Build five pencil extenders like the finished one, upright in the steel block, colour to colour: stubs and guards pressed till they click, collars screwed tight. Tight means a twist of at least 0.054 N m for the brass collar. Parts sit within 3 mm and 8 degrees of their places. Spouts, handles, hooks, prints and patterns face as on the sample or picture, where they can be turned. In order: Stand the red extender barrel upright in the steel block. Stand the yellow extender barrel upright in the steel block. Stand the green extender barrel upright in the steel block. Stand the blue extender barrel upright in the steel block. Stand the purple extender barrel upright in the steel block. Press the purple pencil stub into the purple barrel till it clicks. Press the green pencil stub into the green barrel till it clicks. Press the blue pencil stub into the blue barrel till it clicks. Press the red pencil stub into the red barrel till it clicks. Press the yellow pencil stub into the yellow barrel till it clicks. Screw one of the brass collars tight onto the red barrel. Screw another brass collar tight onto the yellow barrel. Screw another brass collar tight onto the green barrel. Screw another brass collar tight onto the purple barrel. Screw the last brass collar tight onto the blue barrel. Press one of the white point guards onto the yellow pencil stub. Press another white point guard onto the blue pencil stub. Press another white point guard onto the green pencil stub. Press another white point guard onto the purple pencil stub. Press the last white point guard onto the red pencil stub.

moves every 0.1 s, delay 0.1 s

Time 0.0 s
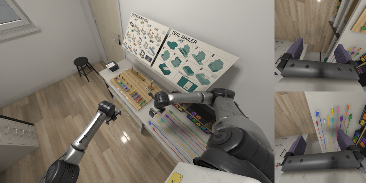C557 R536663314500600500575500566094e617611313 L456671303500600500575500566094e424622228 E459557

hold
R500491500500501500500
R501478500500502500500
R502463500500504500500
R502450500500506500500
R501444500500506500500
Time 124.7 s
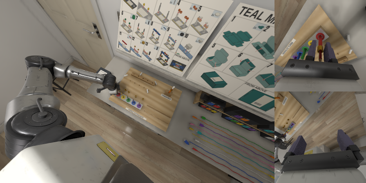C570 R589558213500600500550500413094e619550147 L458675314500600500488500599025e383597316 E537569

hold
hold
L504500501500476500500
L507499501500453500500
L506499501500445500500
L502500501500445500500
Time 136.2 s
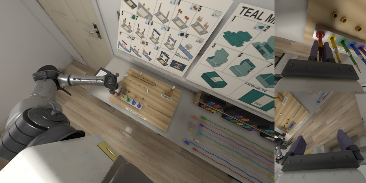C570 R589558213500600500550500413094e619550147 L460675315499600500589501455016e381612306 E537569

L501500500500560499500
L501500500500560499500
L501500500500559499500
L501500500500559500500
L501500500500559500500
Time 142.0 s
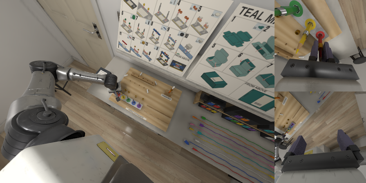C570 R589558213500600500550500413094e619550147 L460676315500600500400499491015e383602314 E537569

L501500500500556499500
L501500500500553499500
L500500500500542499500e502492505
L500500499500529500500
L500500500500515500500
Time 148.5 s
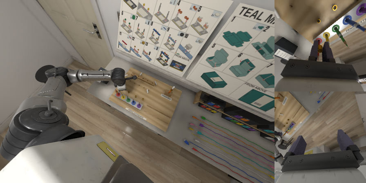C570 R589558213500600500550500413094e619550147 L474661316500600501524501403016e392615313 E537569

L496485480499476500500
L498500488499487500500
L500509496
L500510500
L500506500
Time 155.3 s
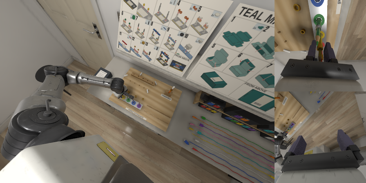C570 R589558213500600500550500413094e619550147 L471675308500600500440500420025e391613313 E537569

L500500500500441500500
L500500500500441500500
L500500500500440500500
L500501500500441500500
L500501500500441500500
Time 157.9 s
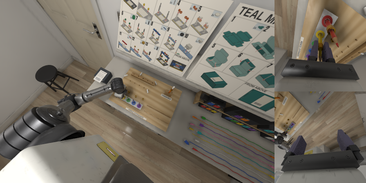C570 R589558213500600500550500413094e619550147 L471675308500600500535500594015e395643282 E537569

L500500500500559499500
L500500500500559499500
L500500500500559500500
L500500500500559500500
L500500500500559500500
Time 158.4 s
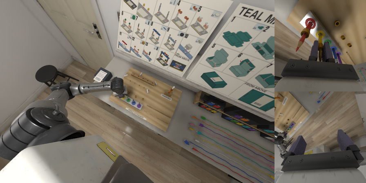C570 R589558213500600500550500413094e619550147 L471675308500600500600500509015e390630297 E537569

L500500500500559500500
L501500500500560500500
L501500500500559500500
L501500500500559500500
L500500500500559500500
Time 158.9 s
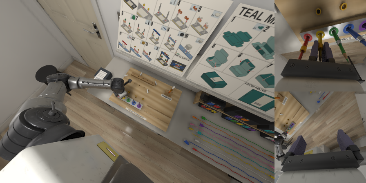C570 R589558213500600500550500413094e619550147 L471675308500600500552500414015e390620307 E537569

L500500500499560500500
L500500500499559500500
L501500500500559499500
L500500499500560499500
L501500499500560500500
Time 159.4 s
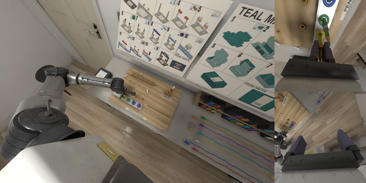C570 R589558213500600500550500413094e619550147 L471675309500600500445500416015e391613313 E537569

L501500499500560500500
L500500500499559500500
L500500500499559500500
L500500499500559500500
L500500499500560500500
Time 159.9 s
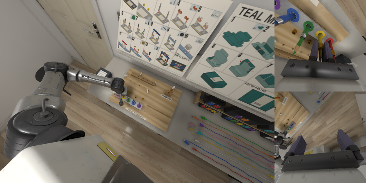C570 R589558213500600500550500413094e619550147 L471676308500600500401500513015e393608317 E537569

L500500500500560500500
L500500500499559500500
L500500500499559500500
L500500500500556500510
L500500499500535500500
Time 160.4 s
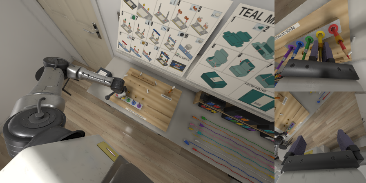C570 R589558213500600500550500413094e619550147 L471676308500600500468500595015e394604320 E537569

hold
hold
hold
hold
L500500501500475500500
L500500501500450500500
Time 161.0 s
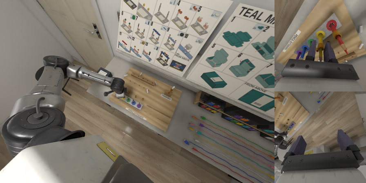C570 R589558213500600500550500413094e619550147 L471676308500600500488500599025e395603321 E537569

L500500500500441500500
L500500499500441500500
L500500500500441500500
L500500500500441500500
L500500500500440500500
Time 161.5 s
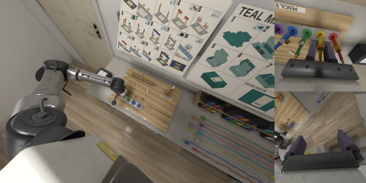C570 R589558213500600500550500413094e619550147 L471676308500600500409500541025e393607318 E537569

L500500500500441500500
L500500500500441500500e499507495
L501500500500440500500
L500500500500441501500
L500500500500441501500
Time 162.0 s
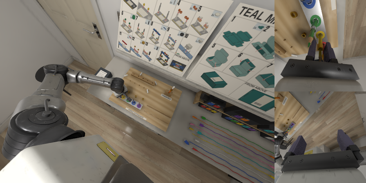C570 R589558213500600500550500413094e619550147 L471675308500600500424500435025e391611314 E537569

L500500500500440500500
L500500500500441500500
L500500500500441500500
L500500500500440500500
L500500500500440500500
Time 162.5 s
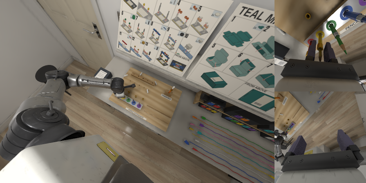C570 R589558213500600500550500413094e619550147 L471675308500600500525500403025e390617309 E537569

L500500500500440500500
L500501500500441500500
L500501500500441500500
L500500499500441500500
L500500499500441501500
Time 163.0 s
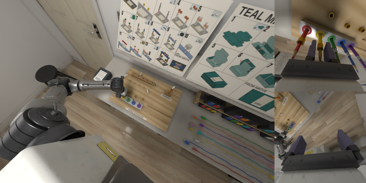C570 R589558213500600500550500413094e619550147 L471675309500600500598499481025e390626301 E537569

L500500500500441501500
L500500500500441500500e505520478
L500500500500441500500
L500500500501440500500
L501500500501440500500
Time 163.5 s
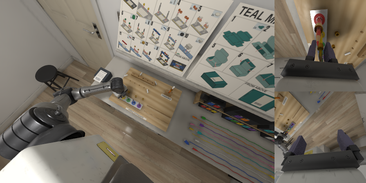C570 R589558213500600500550500413094e619550147 L471675308500600500560500580025e392637289 E537569

L501500500500445500475
L500501500500466500500e510513482
L499501500500488501500
L499499501
hold
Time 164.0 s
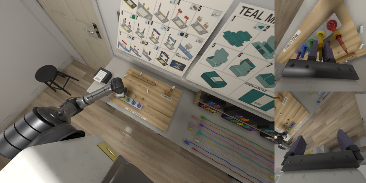C570 R589558213500600500550500413094e619550147 L471675308500600500488500599016e398646277 E537569

hold
hold
hold
L500500500500525499500
L500500500500550499500
L500500500500559500500
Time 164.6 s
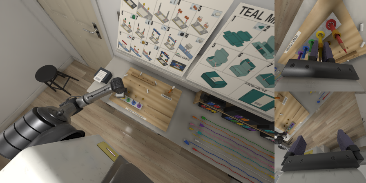C570 R589558213500600500550500413094e619550147 L471675308500600500503500600015e396644279 E537569

L501500500500559500500
L500500500500559500500e491473531
L500500500500559500500
L500500500499559500500
L500500500499559500500
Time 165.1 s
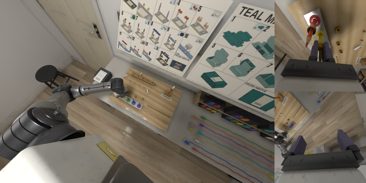C570 R589558213500600500550500413094e619550147 L471675308500600501591500541015e390631296 E537569

L500499500500559500500
L500499500500559500500
L500500500500559500500
L501500500499559500500
L501500500500559500500
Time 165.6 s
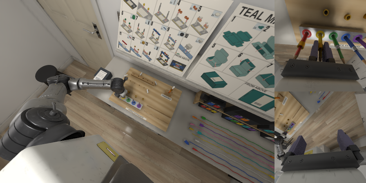C570 R589558213500600500550500413094e619550147 L471675308500600500577500436015e390621306 E537569

L500500500500560500500
L500499500500560499500
L500499500499559500500
L501500500500559500500
L501500499500560500500
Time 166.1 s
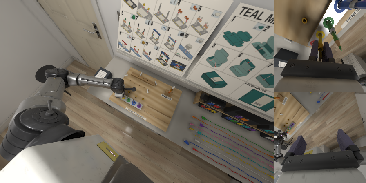C570 R589558213500600500550500413094e619550147 L471675308500600500476500403015e391614312 E537569

L500500499500559500500
L500500500499559500500
L500500500499560500500
L500500499500560500500
L500500499500559500500
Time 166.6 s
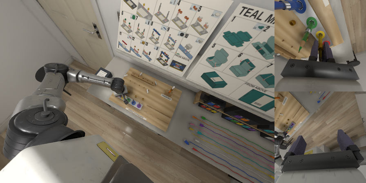C570 R589558213500600500550500413094e619550147 L471676309500600500402500480015e392609316 E537569

L500500500500559500500
L500499500499559500500
L500499500499559500500
L500500500500560500500
L500500499500555500510
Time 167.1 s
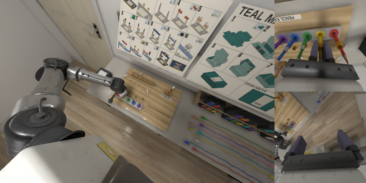C570 R589558213500600500550500413094e619550147 L471676308500600500439500580015e394604320 E537569

L500500500500534500500
L500500500500512500500
L500500500500502500500
hold
hold
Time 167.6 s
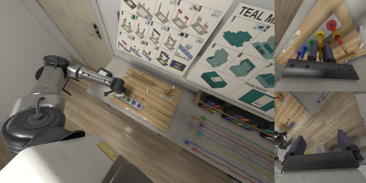C570 R589558213500600500550500413094e619550147 L471676308500600500489500599023e395602321 E537569

hold
hold
L500500500500475500500
L500500500500451500500
L500500499500442500500
L500500500500442500500
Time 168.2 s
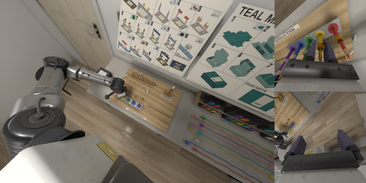C570 R589558213500600500550500413094e619550147 L471676308500600500454500589025e394604320 E537569

L500500500500442500500
L500500500500442500500e498505496
L500500500500442500500
L500500500500442500500
L500500499500441500500
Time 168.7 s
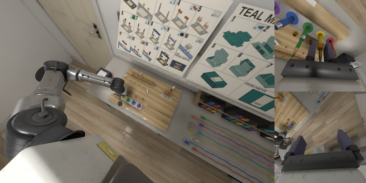C570 R589558213500600500550500413094e619550147 L471676309500600500400500500025e393608317 E537569

L500500499500441500500
L500500500500441500500
L500500501500442500500
L500500500500442500500
L500500500500441500500
